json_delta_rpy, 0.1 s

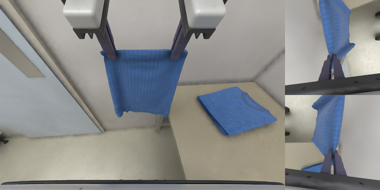R 456 -100 1201, 38 0 -93, 93 0 38, 8. L 456 95 1201, 37 0 -93, -93 0 -37, 7. Base. Head 0 50. Camera 147 0 1369, 64 0 -77, 0 -100 0

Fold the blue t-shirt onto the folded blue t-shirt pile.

{"right": {"grip": 0.03}, "left": {"grip": 0.04}, "base": {"forward": 27.7, "left": 0.0, "turn_left": 0.0}}
